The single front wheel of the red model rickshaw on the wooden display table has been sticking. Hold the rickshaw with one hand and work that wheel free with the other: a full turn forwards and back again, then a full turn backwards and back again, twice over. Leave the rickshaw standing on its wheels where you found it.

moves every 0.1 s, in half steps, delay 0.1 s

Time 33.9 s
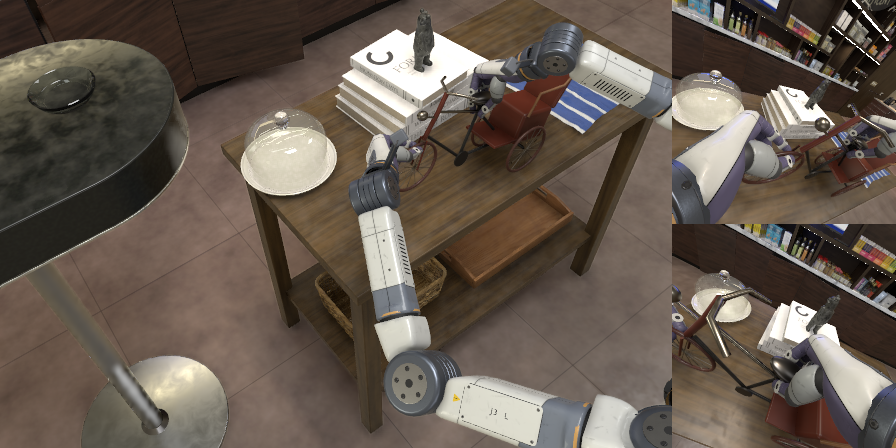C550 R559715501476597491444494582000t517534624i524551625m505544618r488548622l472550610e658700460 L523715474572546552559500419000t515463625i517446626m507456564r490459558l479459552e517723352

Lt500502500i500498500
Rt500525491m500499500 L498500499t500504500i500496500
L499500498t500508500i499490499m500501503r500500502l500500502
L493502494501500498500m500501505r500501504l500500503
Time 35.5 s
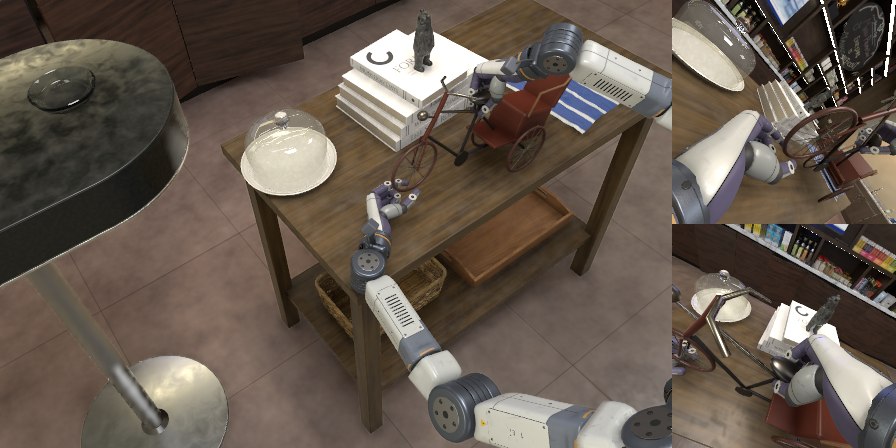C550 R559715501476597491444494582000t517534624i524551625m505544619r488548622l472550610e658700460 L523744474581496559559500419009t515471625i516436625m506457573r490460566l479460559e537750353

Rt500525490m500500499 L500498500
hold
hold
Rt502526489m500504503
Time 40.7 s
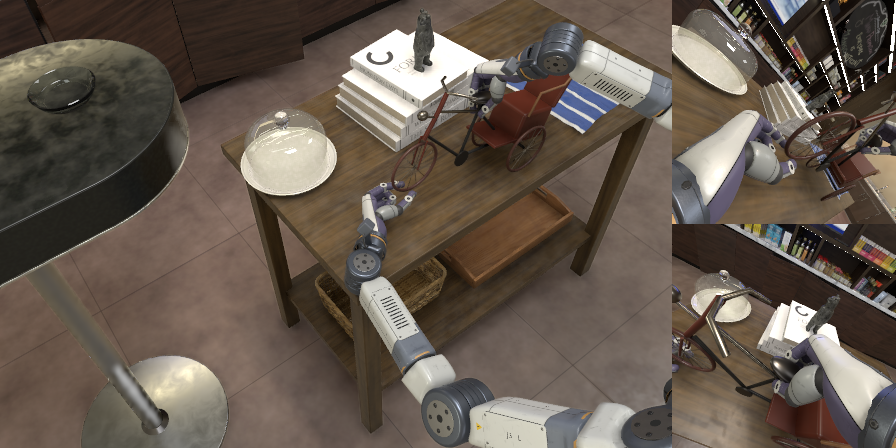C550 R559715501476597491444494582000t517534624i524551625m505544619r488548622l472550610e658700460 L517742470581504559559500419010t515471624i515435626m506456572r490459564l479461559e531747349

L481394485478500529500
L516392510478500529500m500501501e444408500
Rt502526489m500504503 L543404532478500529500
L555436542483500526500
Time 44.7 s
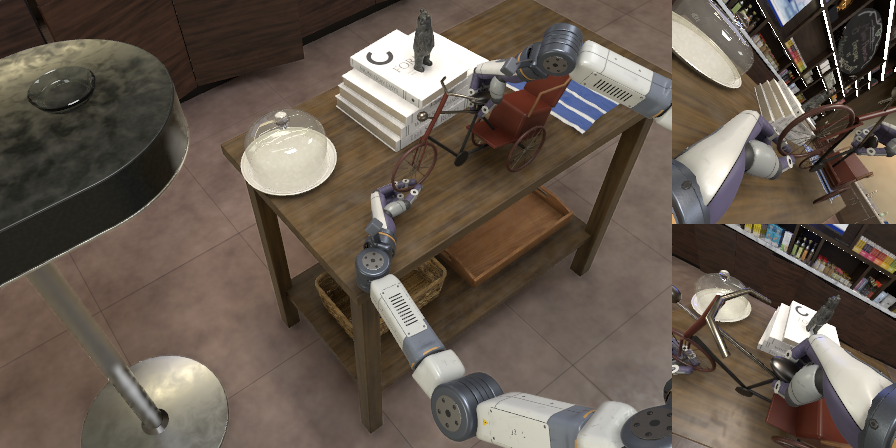C550 R559715501476597491444494582000t517534624i524551625m505545619r488548622l472550610e658700460 L524744474581495559559500419000t515464625i516445626m506455564r490458558l478459553e537750353

Rt500525491m500499500 L498500499t500508500i499490499m500500502r500500502l501501502
L493500496499500502500t500505500i499492500m500503505r500501506l501502503
L477498484496500507500i499495500l501501505e476490483
Rt502526489m500504502 L460490471490500514500i500499500m500502505
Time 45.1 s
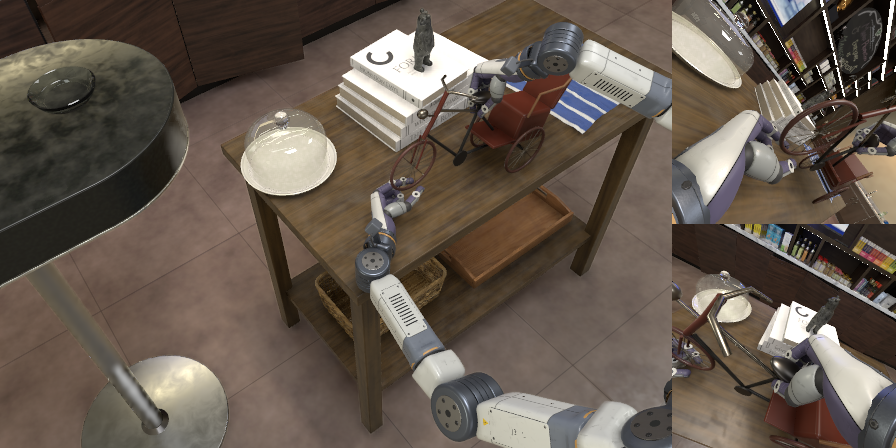C550 R559715501476597491444493582000t517534624i524551625m505545620r488548622l472550610e658700460 L523744474581495559559500419009t515471625i516437625m506456566r490460560l479461554e537750353

Rt501526490m500500499 L442462460484500521500i500501500r500499503l500499503
L441434457481500526500r500500502l500500502
L459406468480500530500m500499502r500500502
Rt503526489m500504503 L487396488480500530500
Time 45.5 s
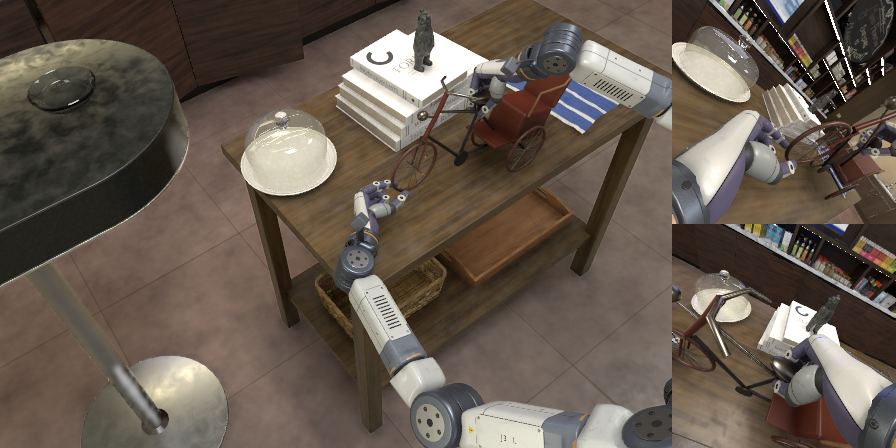C550 R559715501476597491444494582000t517534624i524551625m505544619r488548622l472550610e658700460 L514738467580511559559500419009t515471625i515436626m506458571r490460565l479461558e526744346

L519396513480500528500
L543408532478500527500m500499502
Rt500525490m500498499 L556440540481500524500
L550468538487500519500
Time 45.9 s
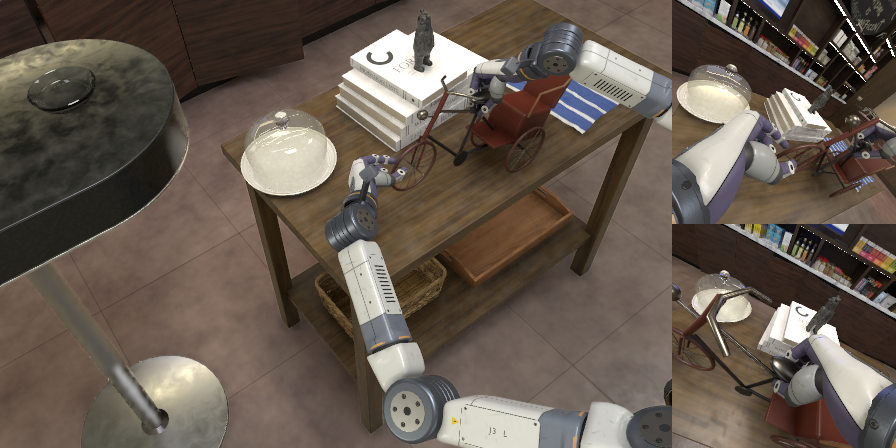C550 R559715500476597491444494582000t518534624i524551625m505545620r488548622l472550610e658700460 L515719468575535555559500419009t515471625i515436626m507457573r490460566l479461559e516728346

L533490525
Rt502526490m500504503 L512496509497500503500e498486508
hold
Rt501525491m500500499
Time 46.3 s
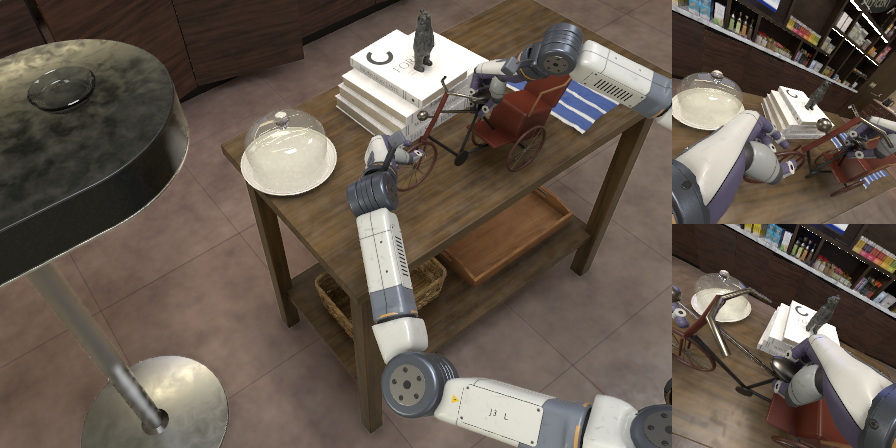C550 R559715501476597491444494582000t517534624i524551625m505544619r488548622l472550610e658700460 L522715473572545553559500419010t515471625i515436626m507457574r490460566l479461559e516721350

hold
hold
Rt503526489m500504503 Lt500494500i500506500
L501500502
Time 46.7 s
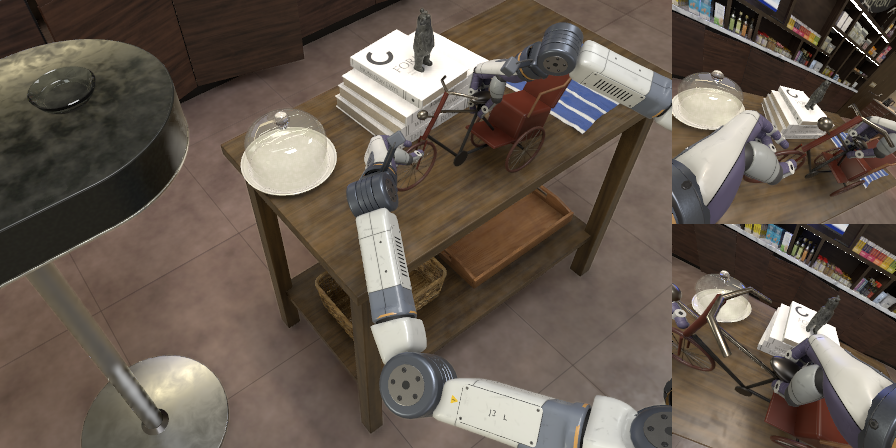C550 R559715501476597491444494582000t517534624i524551625m505544618r488548622l472550610e658700460 L522715473572545553559500419010t515471625i515436626m507457574r490460566l479461559e515721350

Li501506500
Rt500525490m500499499 L501500502499502502500t500495500i501507500
Lt500495500i501506500
L497500497501500498500t500495500i501507499
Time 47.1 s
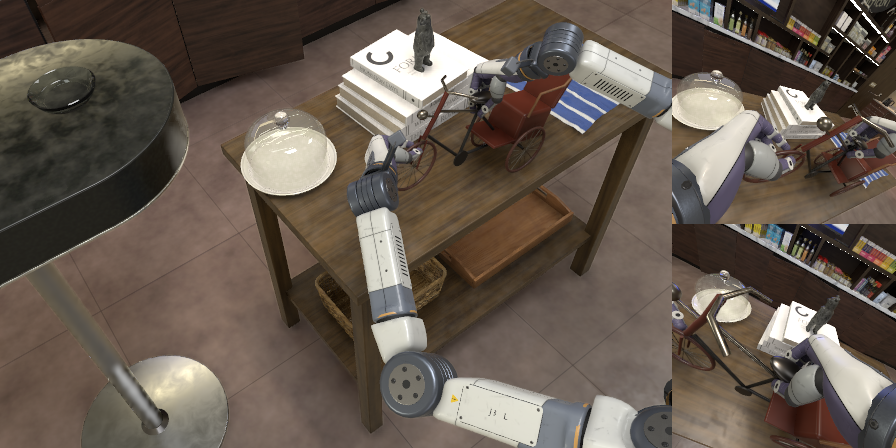C550 R559715501476597491444494582000t518534624i524551625m505545620r488548622l472550610e658700460 L522715473572546552559500419000t515465625i516443626m507457574r490460566l479461559e516721351

Rt502526490m500504503 L477506484504500493500t500498499i501505498
L458516470510500486500t500493497i501508497m500500498r500500499l500499499
Rt501525491m500499500 L444546460516500479500t501492497i501509497m500500497r500500497l501500497
L444576460520500472500t501491497m500500497
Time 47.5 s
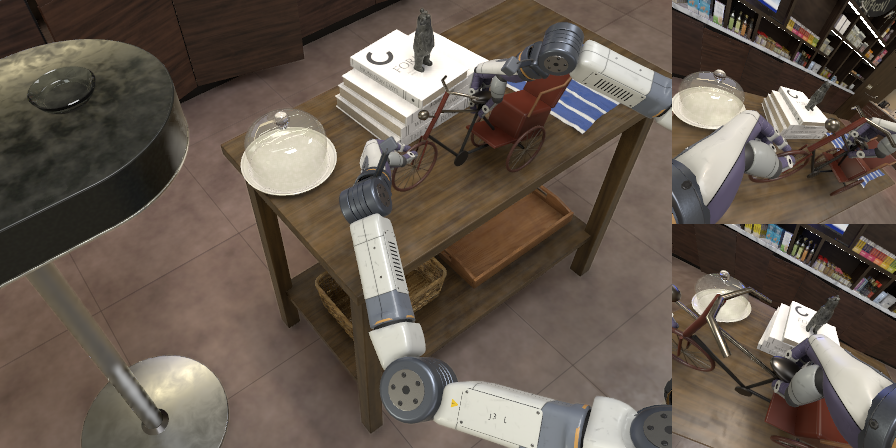C550 R559715501476597491444494582000t517534624i524551625m505545620r488548622l472550610e658700460 L519716470574541553558500419000t515464625i517446626m507457574r490460566l479461559e515723348

L465602476520500470500m500500497r500500497l501499497
Rt503527490m500504503 L494608498522500471500m500500497r500500497l500500498
L529602522522500471500m500500497l500500498
Rt500525490m500499499 L554586539520498470500m500500497r500500497l500500498
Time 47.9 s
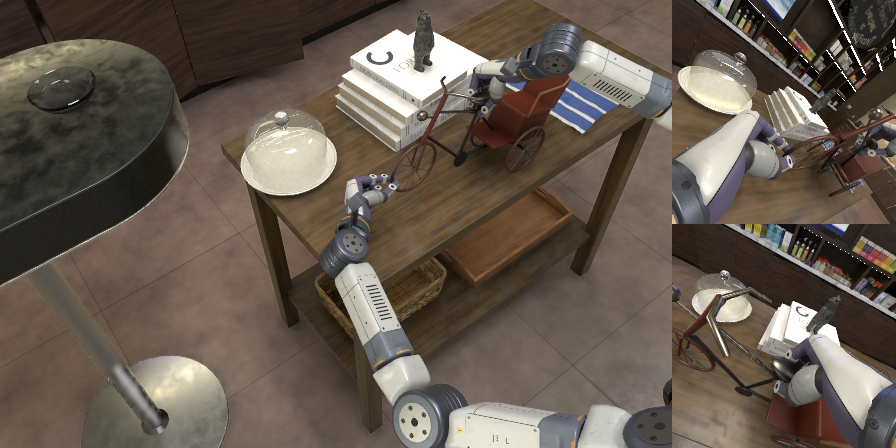C550 R559715500476597491444494582000t517534624i524551625m505545619r488548622l472550610e658700460 L512733465580518557558500419000t515463624i516446626m507457570r490460562l479460555e522739345

L561552543517498476500
L554524539513500483500m500500497r499499498
L533504523507500489500m500499498l500499499
Rt503526489m500505503
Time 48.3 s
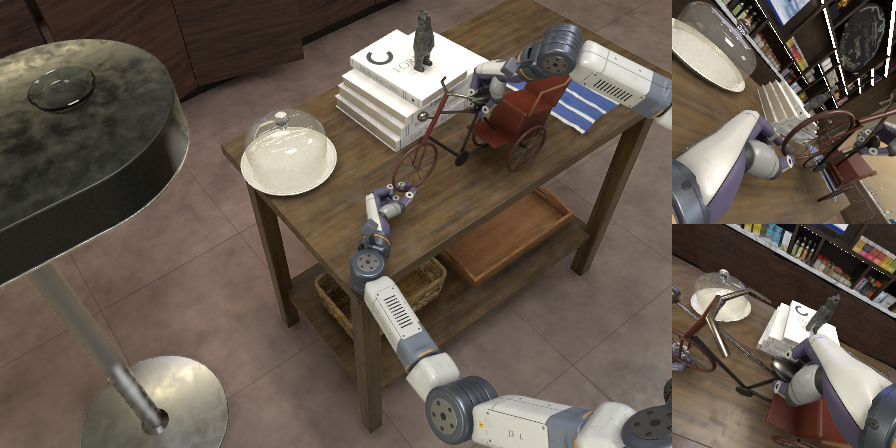C550 R559715501476597491444494582000t517534624i524551625m505544619r488548622l472550610e658700460 L522744473581496559559500419000t515463624i516446626m507457567r490460559l479460553e536749352

hold
Rt501525490m500499500 Lm500500499r500499499l500499499
hold
hold
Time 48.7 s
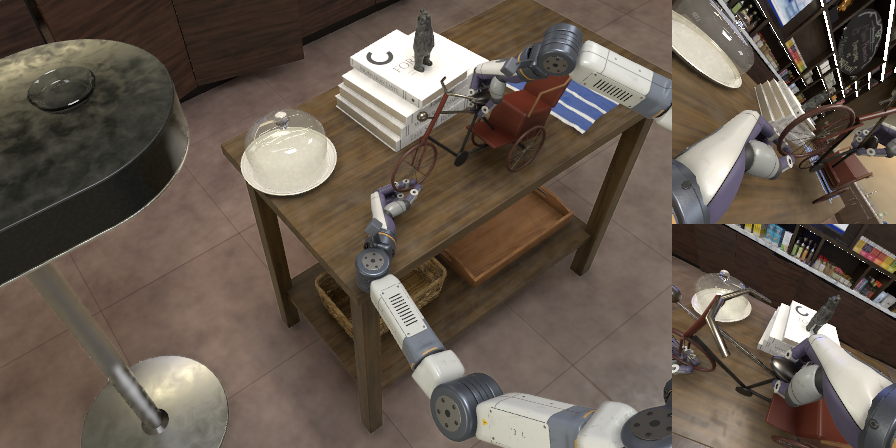C550 R559715501476597491444494582000t517534624i524551625m505545619r488548622l472550610e658700460 L524744474581494559559499419000t515463624i516446626m507456565r490459558l478459553e537750353

L502500501t500496499i500504499
Rt503526489m500505503 L502500501502500501500t501500500i500501500m500500501r500501501l500501501
Lt500502500i500498500
Rt501525491m500500499 L498500499500500500500t500504500i500496500
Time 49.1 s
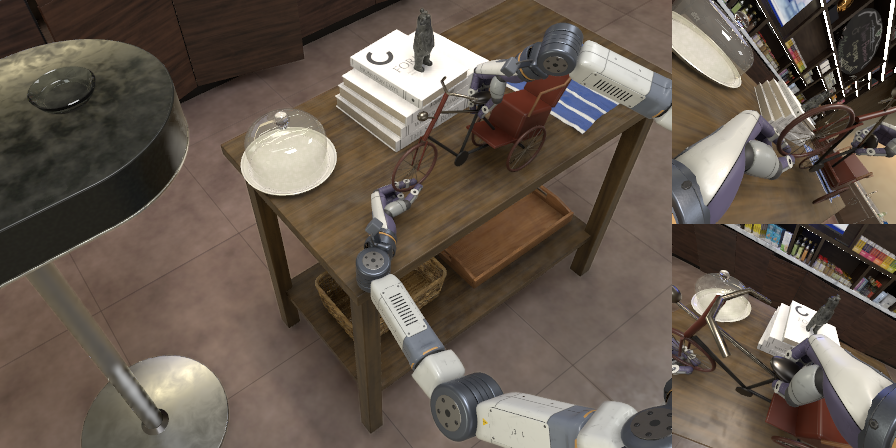C550 R559715501476597491444494582000t517534624i524551625m505544619r488548622l472550610e658700460 L524744474581494559559500419000t515464624i516445626m507456564r490459558l478459552e537750353

Lt500509500i499490499m500500502r500500502l501500501
L493500496498500501500t500508500i499490499m500502504r500500504l500500503
Rt503526489i495484492m500504503 L477498484494500507500t500503500i499494499m500502504e474488483
L458490470490500514500m500501504r500500504l500500503
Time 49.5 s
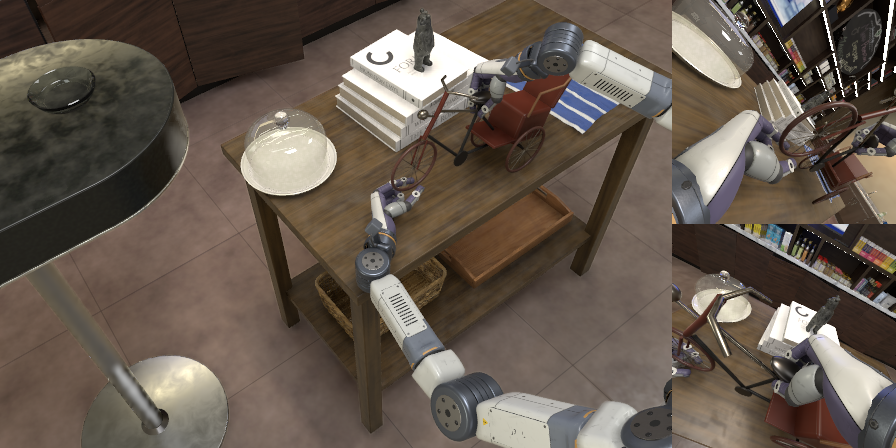C550 R559715501476597491444493582000t517534624i524551625m505544618r488548622l472550610e658700460 L524744474581495559559499419009t516471625i516437626m507456567r490460560l478460554e537750353

L443464458486500521500i500501500r500500504
Rt500524491i497485494m500499500 L442436455483502526500m500500502r500500502l501500502
L459406468480500530500m500500502r500500502
L484394490478500529500m500500502
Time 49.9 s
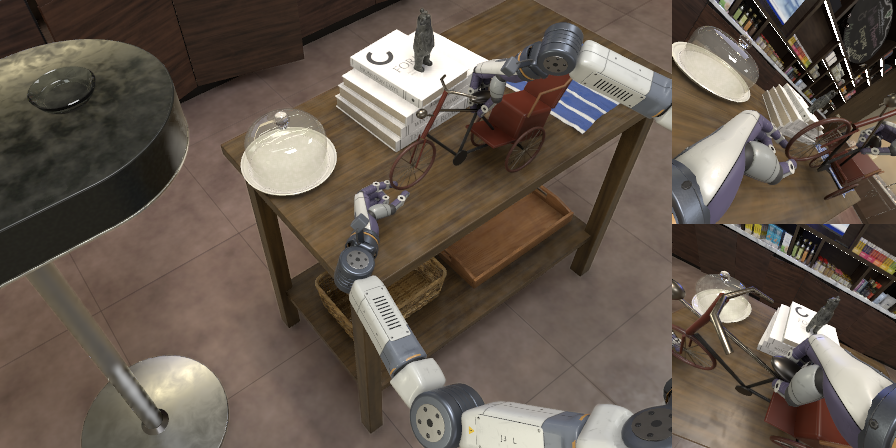C550 R559715501476597492443493582000t517535624i521552625m505545619r488548622l472550610e658700460 L514738467580510558559500419009t515471625i515436625m507457571r490460565l478460557e526744346

Ri502486495 L519392513478500529500l500501501
L543410532478500527500m499499502
L556436540483500524500
L552468539487500519500l501500501e496450532
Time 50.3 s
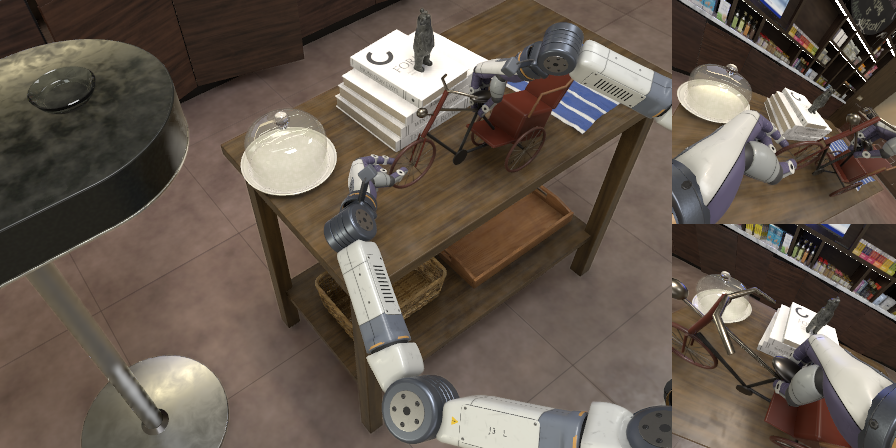C550 R559714501476597492443493582000t515535624i518553626m505543618r488548622l472550610e658700460 L515719468576535555559500419009t515471625i515436625m507457573r490460566l478460558e516727346

Rt501524491i501484494 L531492523491500510500l501500501
L512496509
L500500500500500500500
hold
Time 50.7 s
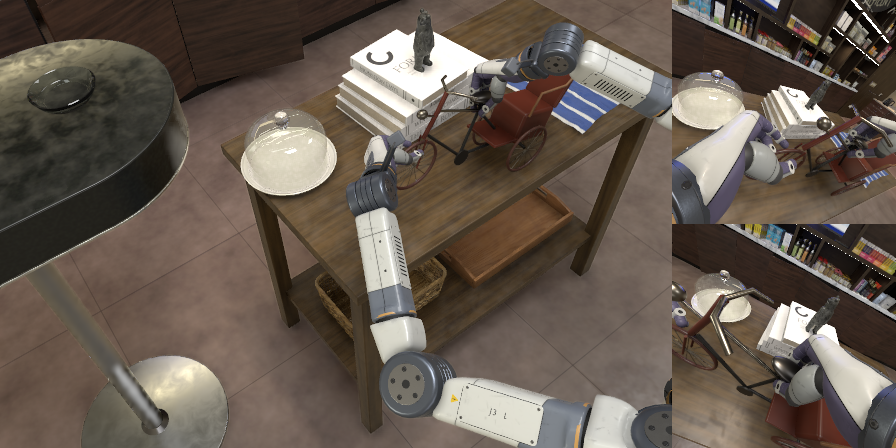C550 R559715501476597492443493582000t515535624i521553626m505543618r488548622l472550610e658700460 L522715473572545553559499419009t515471625i515436625m506457574r490460566l479461559e515720350

L500500500
hold
L501502502500502500500t499495500i500505500
L503502505
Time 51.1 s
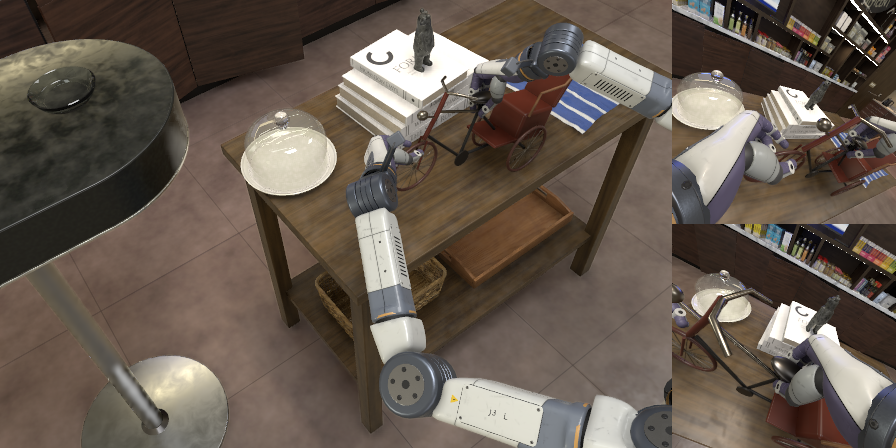C550 R559715501476597491444493582000t515535624i522553626m505543618r488548622l472550610e658700460 L522715473572545553559500419009t515471625i515436625m506457574r490460566l479461559e515721350

L502502507499504502500t500495500i500505500
L503500505t500495500i500505500
Lt500495500i500505500
L500500500t500495500i501505500
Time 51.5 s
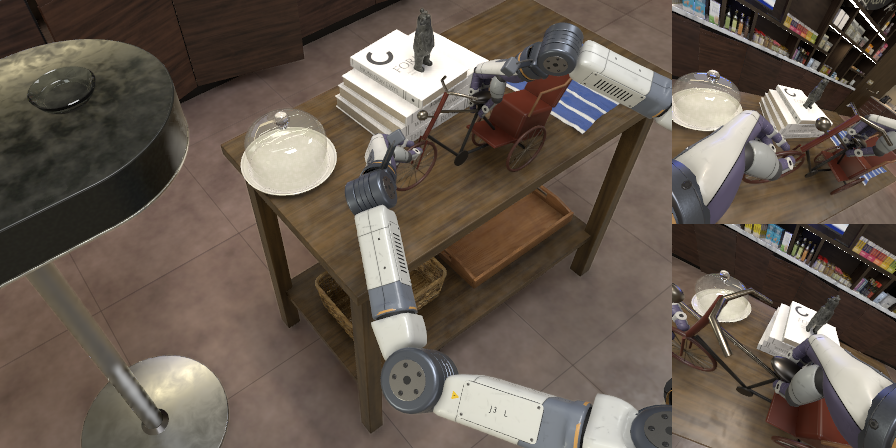C550 R559715501476597491444493582000t515535624i522553626m505543618r488548622l472550610e658700460 L523715474573546551557500418000t515464625i516442626m506457574r490460566l479461559e516720352

L486504490503498497500i501505500
L467510477507498489500t501496498i501505498
L450532464511500480500t501492497i501508497m500500497r500500497l500500497
L440564459517502474500
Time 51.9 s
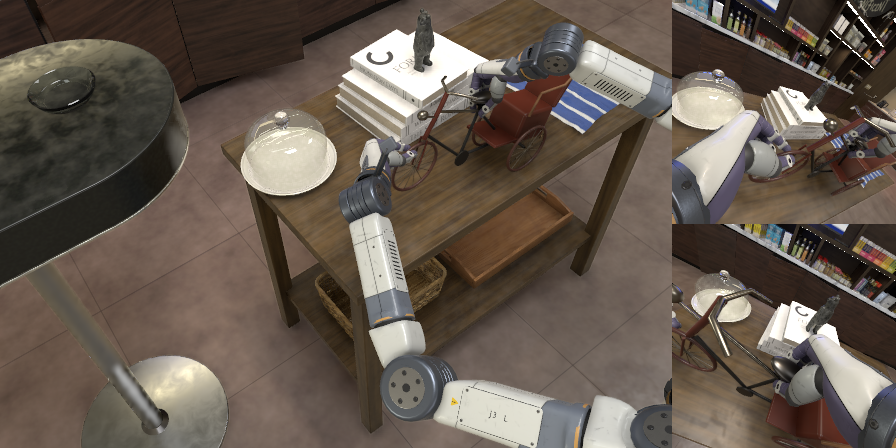C550 R559715501476597491444493582000t515535624i522553626m505543618r488548622l472550610e658700460 L519716471574541553558500418000t515463625i516445626m506457574r490460566l479461559e515722349

L452596469520500470500t500490497i501509497r500500497
L480612489523500469500m501500497r500500497l501500498
L517608513523500469500m501500497r500500497l501499498
Ri498484493m500501500 L550594536520500470500
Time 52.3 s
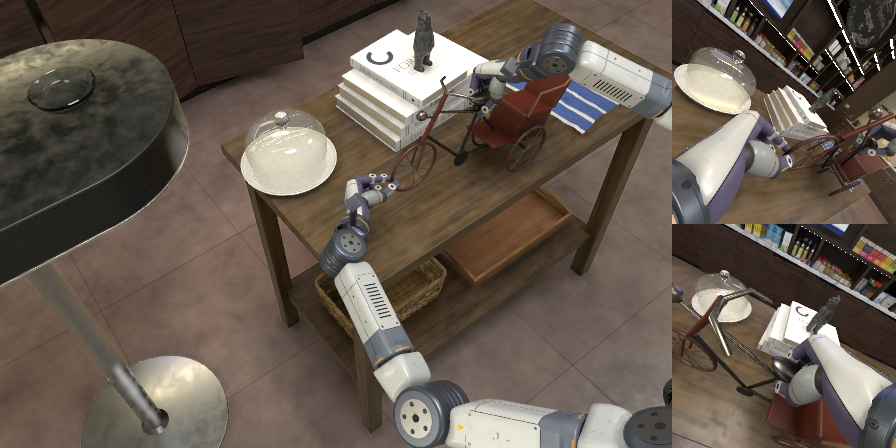C550 R559715500476597491444493582000t515535624i522553626m505543618r488548622l472550610e658700460 L512734466581517556557500418000t515462624i516445626m506456570r490460562l479461556e521737345

L566566547520500472500m500500497r500500497l500500498
L563530544516500477500
L546508531510498484500t501491498m500500497r500499498l500500498
Rm500499500 L523500514
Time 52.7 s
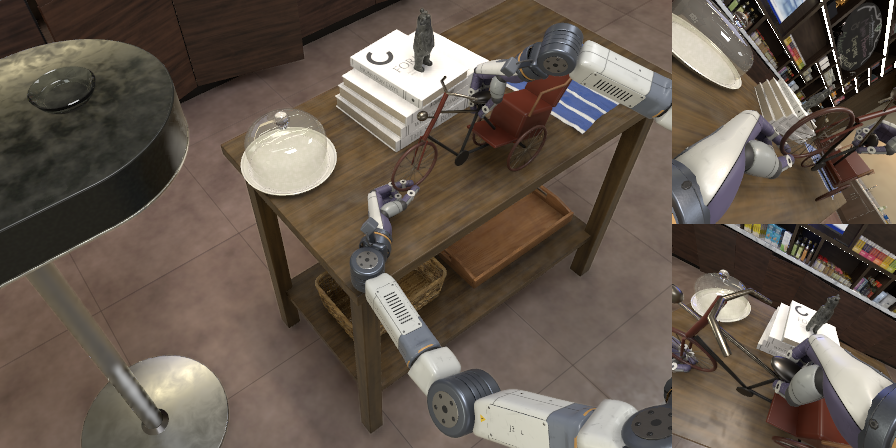C550 R559715501476597491444494582000t516535624i523551625m505544618r488548622l472550610e658700460 L524744475582494557557500418000t515462624i516445626m507456567r490460559l479460554e536748354

L493498494499500504500
L468498479493500511500m500499499r499499499l500499499e466486479
L448484463487500519500
L434458453481500524500
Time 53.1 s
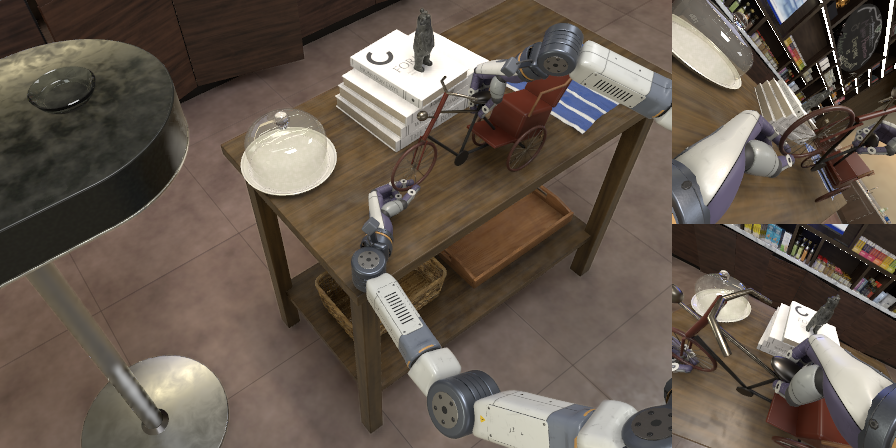C550 R559715501476597491444493582000t516535624i523551625m505543618r488548622l472550610e658700460 L521744473582498558558500418000t515462625i516445626m507456565r490459558l479459552e535748354

L439424457480500530500
Rt504526489i497484493m500506504 L460398471480500530500
L497392495480502530500
Rt501525490i498486494m500501500 L532394521478502529500
